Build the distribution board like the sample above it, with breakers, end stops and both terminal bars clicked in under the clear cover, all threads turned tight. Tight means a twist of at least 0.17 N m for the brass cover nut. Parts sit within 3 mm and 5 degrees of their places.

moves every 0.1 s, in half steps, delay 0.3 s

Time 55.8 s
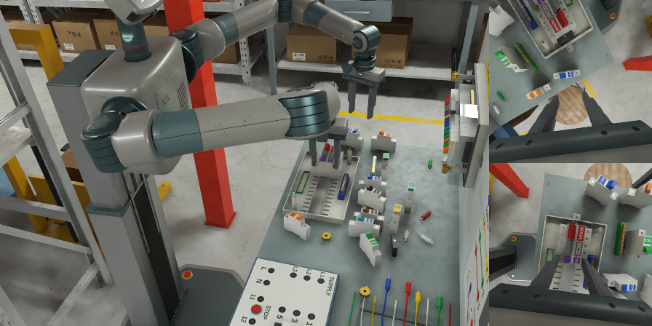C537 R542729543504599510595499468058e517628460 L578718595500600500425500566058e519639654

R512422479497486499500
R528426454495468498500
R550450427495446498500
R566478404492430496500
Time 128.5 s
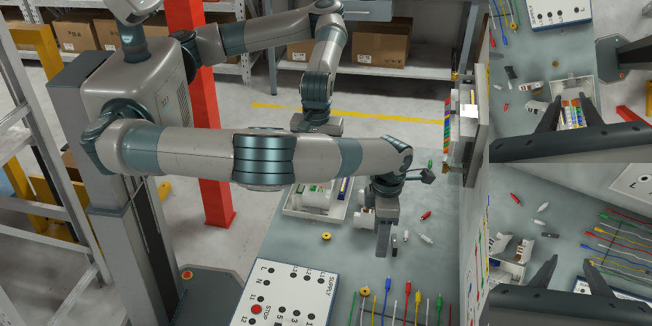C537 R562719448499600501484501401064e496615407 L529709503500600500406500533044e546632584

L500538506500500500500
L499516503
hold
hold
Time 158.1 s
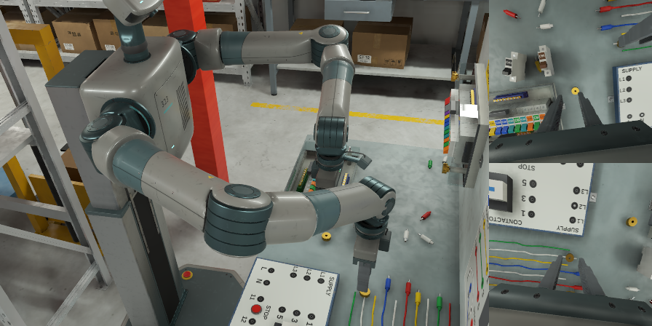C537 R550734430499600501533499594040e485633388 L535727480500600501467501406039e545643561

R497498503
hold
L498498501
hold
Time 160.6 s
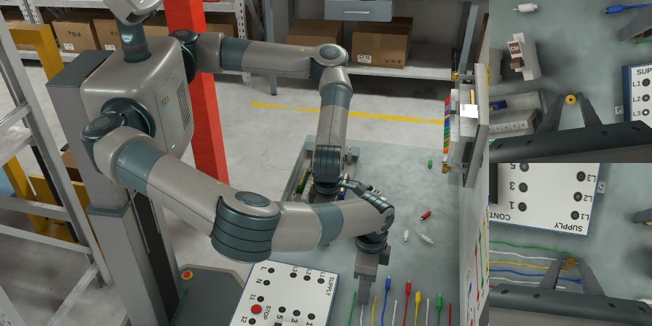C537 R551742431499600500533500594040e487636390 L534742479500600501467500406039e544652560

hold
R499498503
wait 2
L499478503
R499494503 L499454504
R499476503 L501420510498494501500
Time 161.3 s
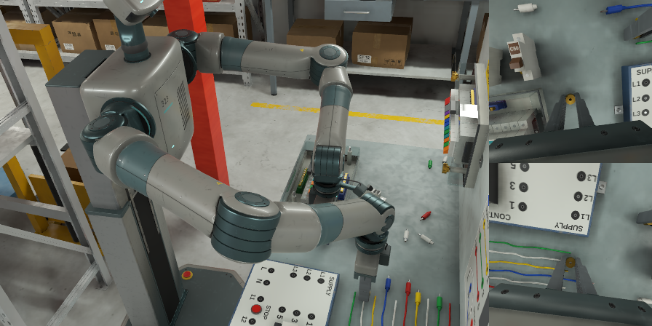C537 R551743431499600500533500594022e487636390 L534742478500600501467501406022e544652559

R497452503 L506398521500486500500e509436526
R495418510500496500500e497482497 L515392548500470500500e510430552
R489394523500490500500e489444498 L524404579500452500500e511436579
R478390550500478500500 L533434605500432500500
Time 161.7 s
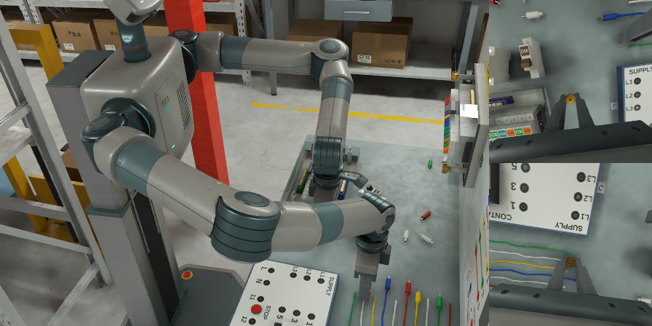C537 R551740431499600500533500594022e486634390 L535732479500600500470500405022e545645562

R464404579500468500500 L541462621501420502500
R450436605500456500500 L545484631501414502500
R443464620500448500500 L547494632501414502500
R441484625500444500500e536482542 L545498632502414499500
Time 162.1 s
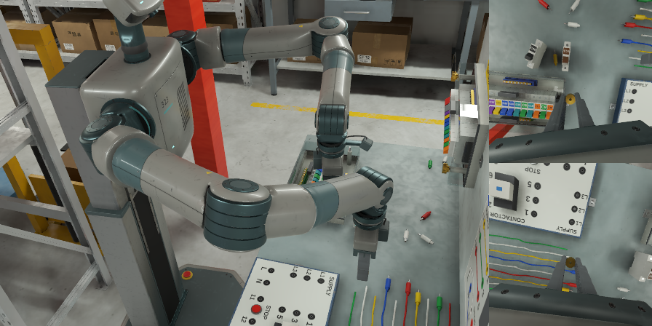C537 R548723437500600500523500597022e484625389 L540719494500600500504500400022e547636578

R438494629501444502500e543486550 L545498633502412499500
R438496630501444502500 L545498632502412499500
R436498631501442502500 L545498632502412499500e472496616
R438498630502442499500 L547498632502412499500e466498614
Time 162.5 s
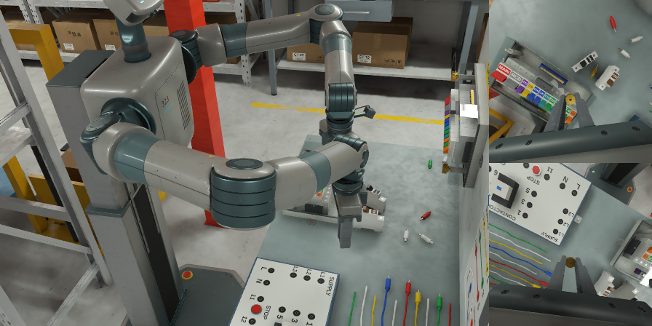C537 R539718458500600500492500600022e489620396 L548719517500600500553500415022e545635600

R438498629502442499500 L545498632500414500500e462498607
R438498629503444501500 L544500629500414500500
R438498629501444502500 L541502619500420500500
R438500624500444500500 L532508595502436499500
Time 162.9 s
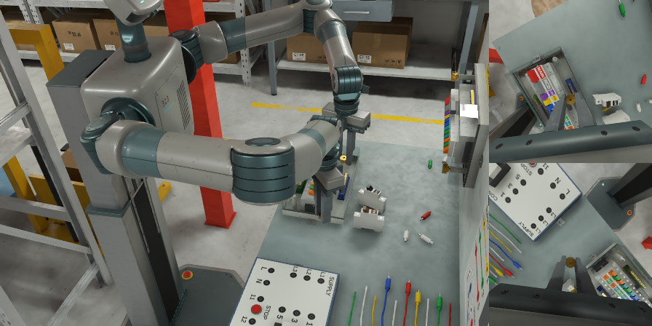C537 R529718480500600500459500591022e498619407 L556719539500600500588500452022e539635621

R442502616502448499500e547506596 L522514567502456499500
R452510592502458499500e537508580 L511512536502474499500
R465516563503470501500
R480514533
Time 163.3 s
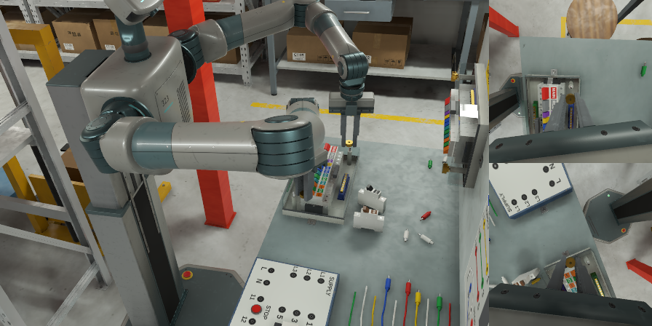C537 R519719501500600499432500573022e507619424 L562720557500600500600500491022e533636635

hold
hold
L497498499
hold
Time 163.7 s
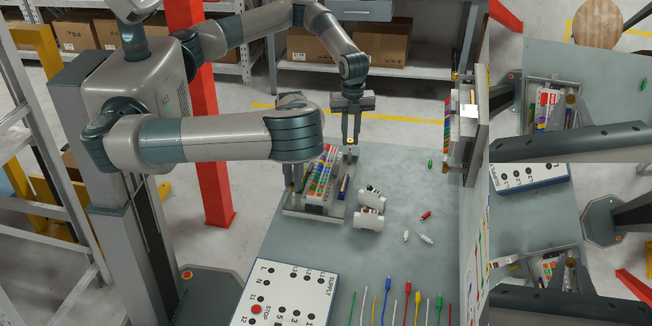C537 R515721510499600500423499564022e510621431 L563721559500600500600500496022e532636636

hold
hold
hold
R496500495 L496498495
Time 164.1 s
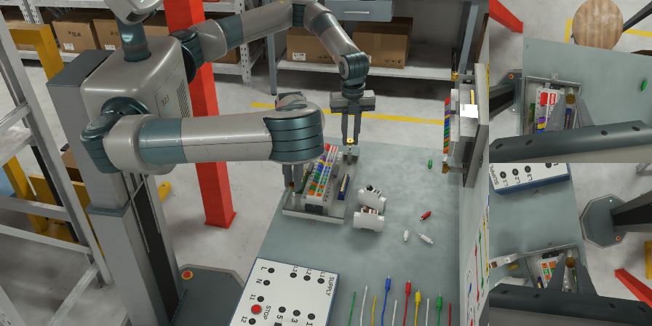C537 R515721510499600500423499564022e510621431 L563721559500600500600500496022e532636636

L495498493
R496500495
hold
hold
hold
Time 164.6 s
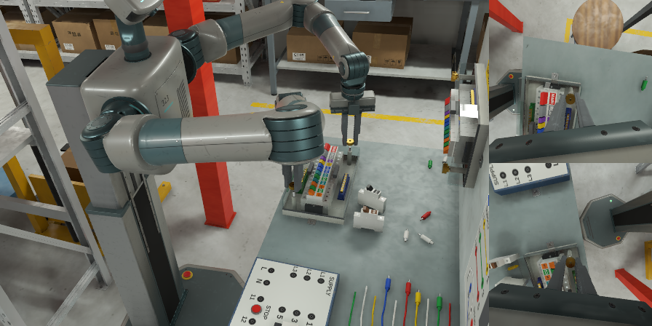C537 R515721509499600500423499564022e510621431 L563721558500600500600500496022e532636636

R499506498499500498500 L500504500
R499512496 L500510500
R499518496 L500516500
R499520496499500498500 L497518499
R499522498 L497518499
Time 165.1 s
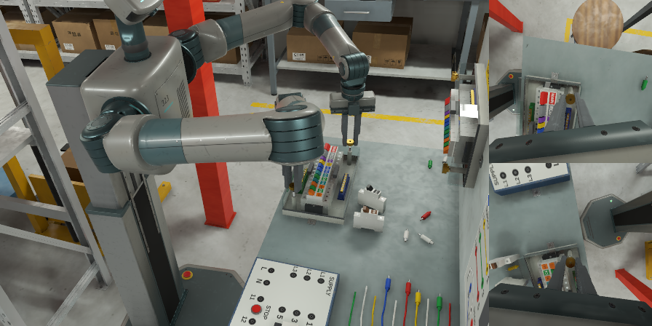C537 R515722509500600500423500564022e511622431 L563722558500600500600500496022e533637635

R497520499499506498500 L497518499500508500500
R497512499500544500500 L497512499500546500500
R497506499500588500500e501506502 L497506499500588500500e507500495
R497504499500620500500 L497500499500620500500
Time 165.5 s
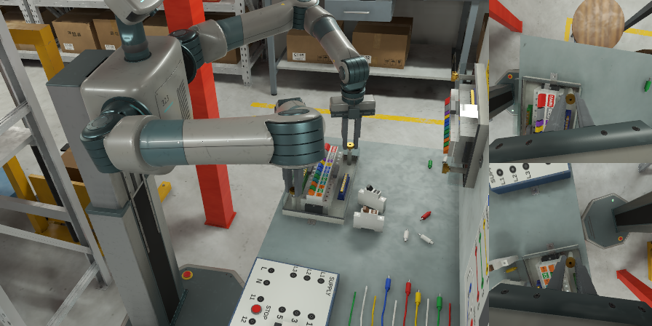C537 R515726509500600500423500564022e511624431 L563726558500600500600500495022e533639635

R497504499500632500500 L497500499500634500500
R497504499500636500500e501504502 L499500498500638500500
R497504499500638500500 L499500498500638500500e502500495
R497504499500640500500 L499500498498638501500
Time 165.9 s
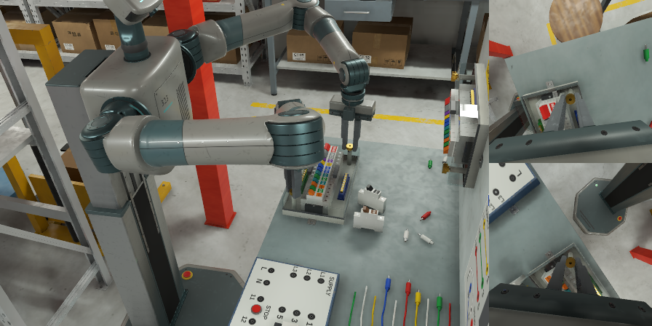C537 R515726509500600500471500596022e511625432 L563726558500600500580501440022e533639635

R497504497500640500500 L499500496498640501500
R497504497500640500500 L499500496500640500500e502498499
R497504497500638500500 L499500496500640500500
R497504497500638500500 L499500496500640500500
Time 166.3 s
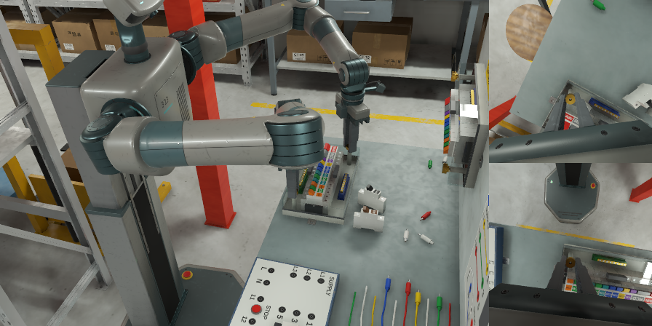C537 R515726509500600500549500587022e511625432 L563726559500600500512500401022e533639635

R497504497500638500500e499510498 L499500496498638501500
R497504497500640500500 L499500496498638501500e500498500
R497504497500640500500 L499500496500638500500
R497504497500640500500 L499500496500640500500
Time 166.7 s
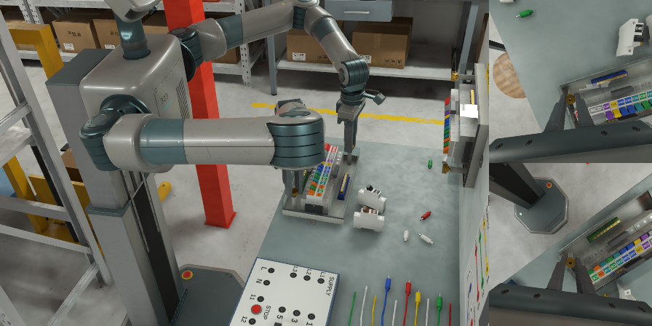C537 R515726509500600500597500525022e512625431 L563726559500600500436500423022e533639635

R496504495500638500500 L499500496500640500500
R496504495500638500500e499506498 L499500496500640500500e503500497
R494504496500638500500 L499500496500638500500
R494502496500640500500 L499500496500638500500
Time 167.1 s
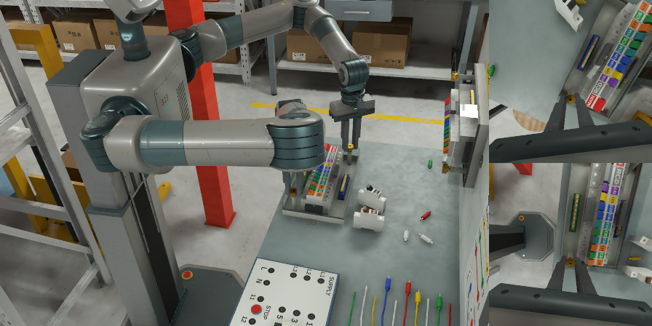C537 R515726509500600500585500448022e511626431 L563726559500600500400500493022e533638635

R494502496500640500500e500506500 L497500497500638500500e502500495
R495502498500640500500 L497500497500640500500
R495502498500638500500 L497500497500640500500
R495502498500638500500e501506497 L497500497501640502500e502500493
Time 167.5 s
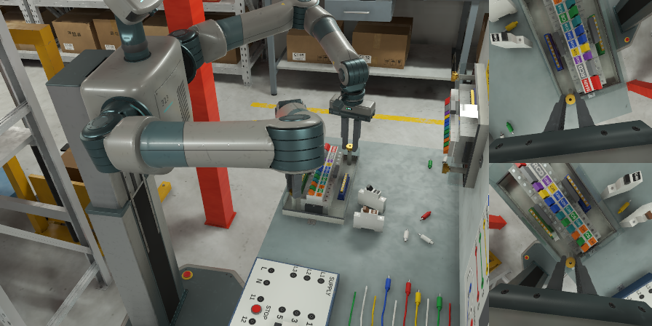C537 R515726509500600500521500402022e511627430 L563726559500600500426500568022e533638635

R495502498500638500500 L497500497501638502500
R495502498500640500500 L497500497500638500500
R495502498500632500500e501508497 L497498497500638500500e502500493
R495502498500594500500 L497498497500640500500
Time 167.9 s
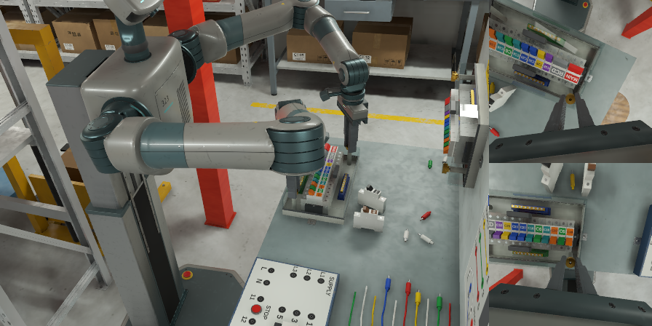C537 R515726509500600500444500417022e511627430 L563726559500600500499500600022e533637635

R496502499500552500500 L497498497500632500500
L497498497500594500500
L497498497500550500500
hold
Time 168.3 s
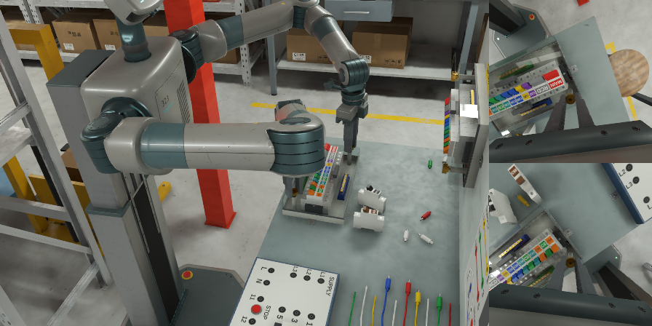C537 R515726509500600500407500462022e511628430 L563726558500600500571500570022e533637635

hold
hold
L497498497500500500500
R496502499500500500512 L497498497500500500512
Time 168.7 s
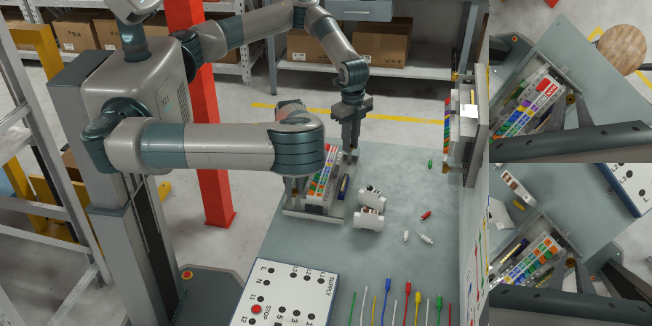C537 R515727509500600500406500465022e511628430 L563726558500600500585500553022e533638635

hold
L497498499
hold
R497500499 L497498499
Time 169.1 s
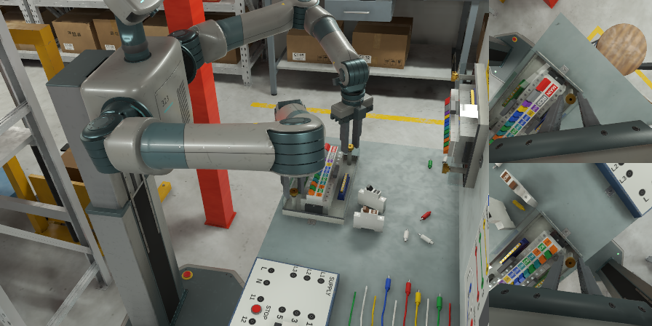C537 R515727509500600500406500465034e511628430 L563727558500600500585500553034e533638635

R497502499 L497500499
R497502499500476500500 L497502499500476500500
R497502499500432500500 L497502499500434500500e504496492
R497500499500392500500 L497500499500396500500
R497498499500370500500e500494500 L497498499500374500500
R497498497500364500500 L497498499500366500500
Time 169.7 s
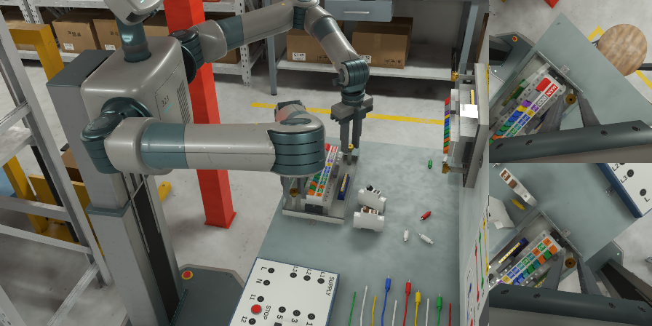C537 R515727509500600499409500458034e511628430 L563727558500600500581500559034e533638635

R497498499500362500500 L497498499500364500500
R497500499500362500500e500498500 L497498499500364500500
R497500499500362500500 L497498499500364500500
R497498497500360500500 L497498499500364500500e504502492
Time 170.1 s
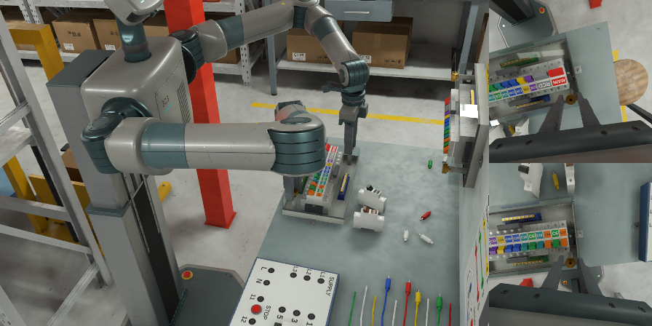C537 R515727509500600500461500408034e512627431 L563727558500600500522500598034e533638635

R497498499500360500500 L497498499500364500500
R497498499500360500500e500496500 L497496499500364500500
R497498499500362500500 L497496499500364500500
R497498499500362500500 L497498499500364500500
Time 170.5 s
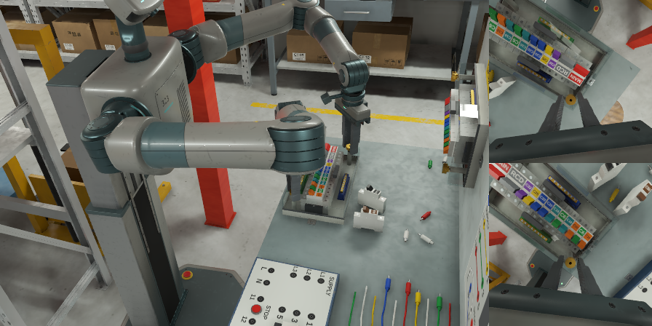C537 R515728509500600499540499408034e511627431 L563727558500600500446500584034e533638635

R497498499500360500500e500496500 L497498499500364500500e502502495
R497498499500360500500 L497498499500364500500
R497498499500360500500 L497498499500364500500
R497498499500362500500e500498500 L497498499500364500500e502502495
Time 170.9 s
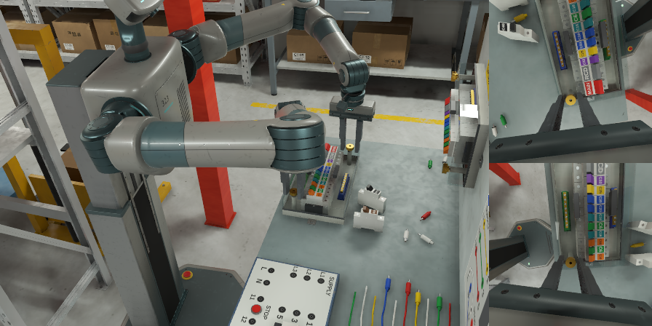C537 R515728509500600499594500466034e512626431 L563727558500600500402500520034e533639635

R497498499500362500500 L497498499500364500500
R497498499500362500500 L497498499500364500500
R497500499500360500500e499496498 L497498497500364500500
R497500499500360500500e499496498 L497498499502364499500e502502495
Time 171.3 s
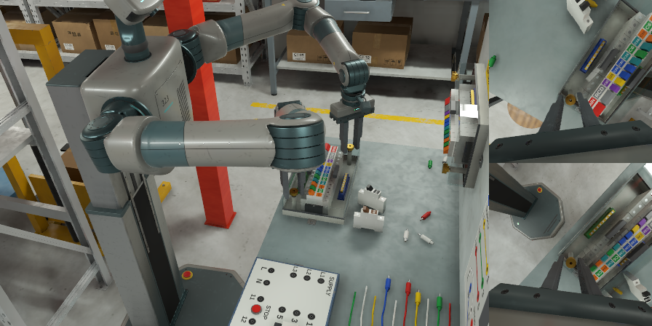C537 R515727509500600499589500545034e511625432 L563727558500600500417500444034e533638635

R497498499500360500500 L497498499502364499500
R497498499500362500500 L497498499500364500500
R497498499500362500500 L497498499500364500500e502500495
R497500499500362500500 L497498499500364500500
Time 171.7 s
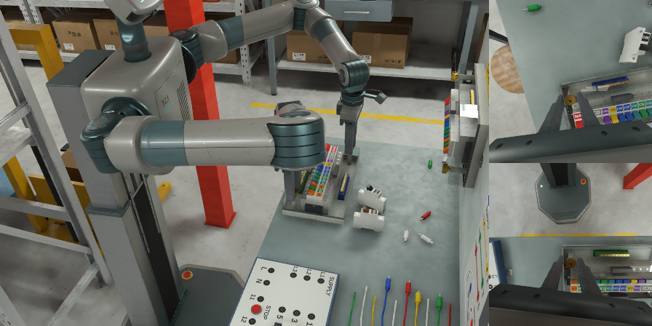C537 R515728509500600500528500596034e511625432 L563727558500600500482500402034e533639635

R497500499500360500500e501498502 L497496499500364500500
R497498499499360498500 L497498499500364500500
R497498499499360498500 L497498499502364499500
R497498499499386498500 L497498499502388499500
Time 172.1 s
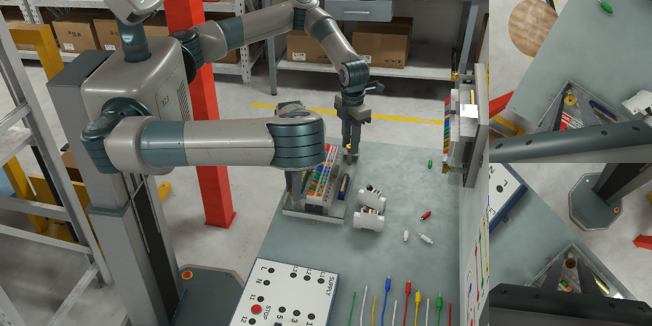C537 R515728509500600500450500587034e511625431 L564727558500600500558500418034e533639635

R497498499500428500500 L497498497500430500500
L497498499500468500500
L497498499
R497500499500498500475 L497498499500498500475
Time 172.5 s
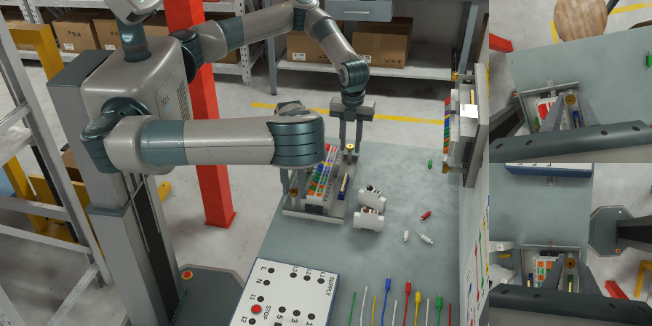C537 R515727509500600500405500530034e511625432 L563727558500600500597500477034e533640635

hold
hold
hold
R497500499500524500500e501496502 L497496499500524500500e500494494
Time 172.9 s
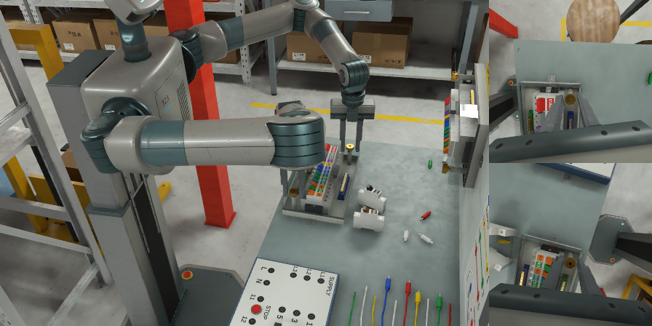C537 R515727509500600500402500522023e511625432 L563727558500600500599500486023e533640635

R497500499500568500500 L497496499500566500500
R497500499500608500500 L497496499500606500500
R497500499500630500500 L497496499500626500500
R497500499500636500500e500504500 L499496498500634500500e505496496
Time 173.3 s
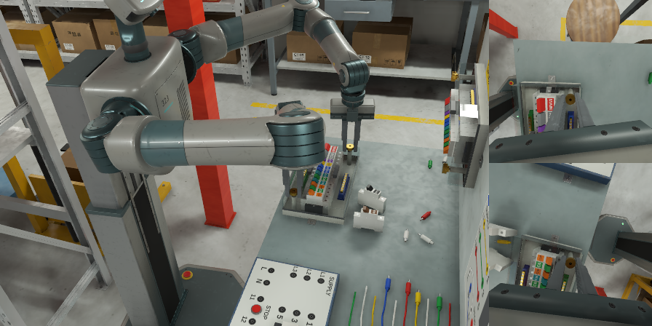C537 R515727509500600500404500529023e511624432 L563727558500600500598500478022e533639635

R497500497500638500500 L499496498500636500500
R497498497500640500500 L499496498500636500500
R497498497500640500500e500504500 L499496498500636500500
R497498497500640500500 L499496498500636500500e502498495
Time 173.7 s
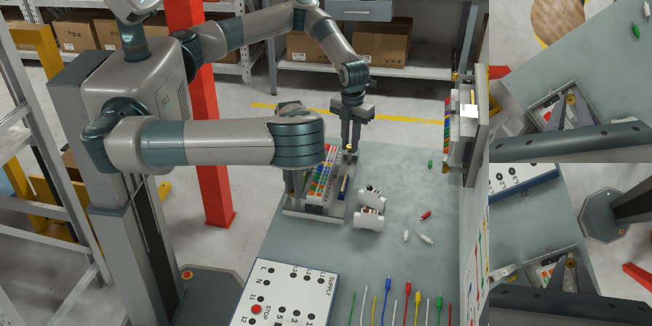C537 R515727509500600500448500586023e511625432 L563727558500600500559500419022e533639635

R497498497500640500500 L499496498500636500500
R497498497500640500500 L499496498500636500500
R497498497500640500500e502504499 L499496496500638500500e501496496
R497498497500640500500 L499496496498638501500
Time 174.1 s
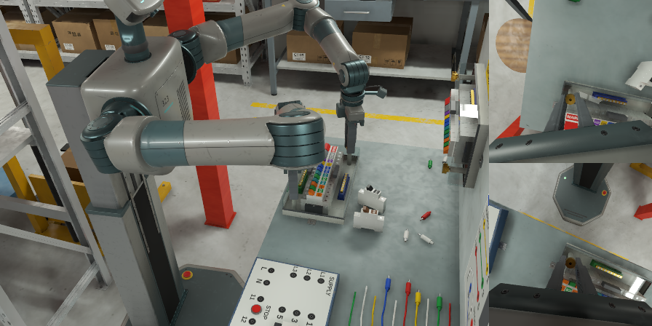C537 R515727509500600500527500596023e511625432 L563727559500600500484500401022e533639635

R497498497500640500500 L499496496498636501500
R497498497500638500500e500504500 L499496496498636501500e504498494
R497498497500638500500 L499496496498636501500
R497498497500640500500 L498496494498638501500
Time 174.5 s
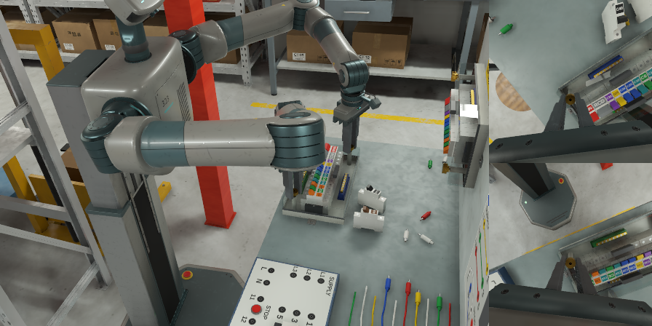C537 R515728509500600500589500546023e511626431 L563727559500600501418500443022e533639635

R497498497500640500500e500502500 L498496494498636501500
R497498497500640500500 L498496494498636501500
R497498497500640500500 L498496494498636501500e502494495
R497498497500640500500 L496496495500638500500
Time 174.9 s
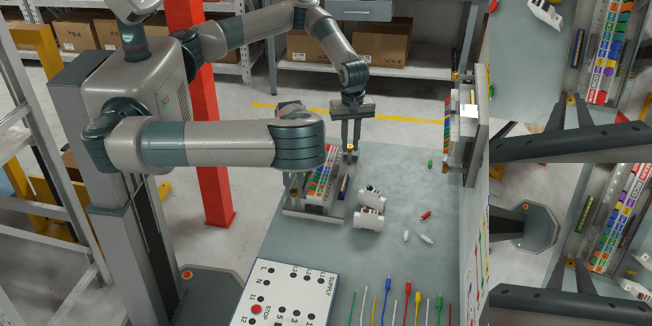C537 R515728509500600500595500467023e511626431 L563727559500600501402500519022e533638635

R495498498500640500500 L496496495500638500500
R495498498500640500500e500502500 L496496495500638500500
R495498498500640500500 L496496495500636500500
R495498498500640500500 L497496497500636500500e502496495
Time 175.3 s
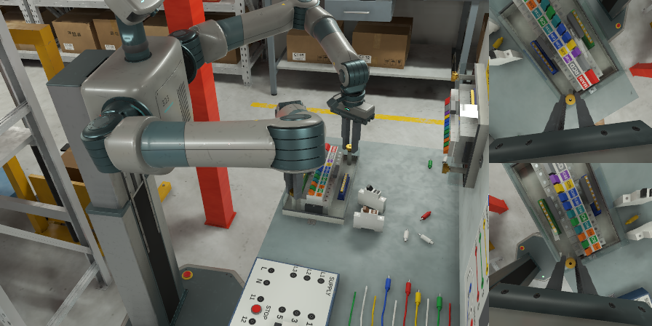C537 R515728509500600500541500409023e511627431 L564727559500600500445500584022e533638635

R497498497500640500500 L497496497500636500500
R497498497500614500500 L497496497500612500500
R497498497499572498500 L497496497500570500500
L495496498500532500500
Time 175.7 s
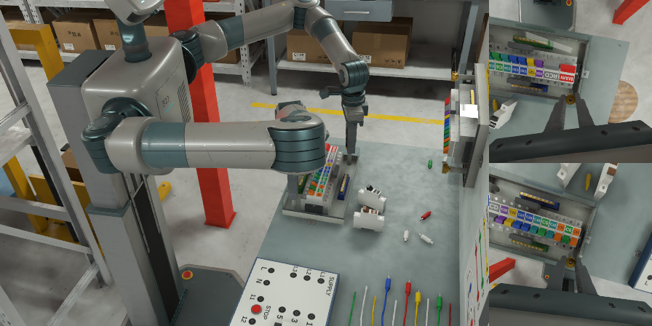C537 R515728509500600500461500408022e511627431 L564727558500600500521500598022e533637635

hold
R497498497500502500500
hold
hold
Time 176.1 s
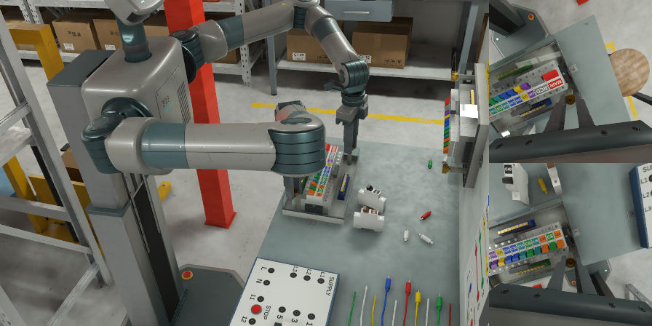C537 R515728509500600500428500431022e511628431 L564727558500600500558500581022e533638635

R497498497500500500512 L495496498501500502512
hold
L497496499
hold
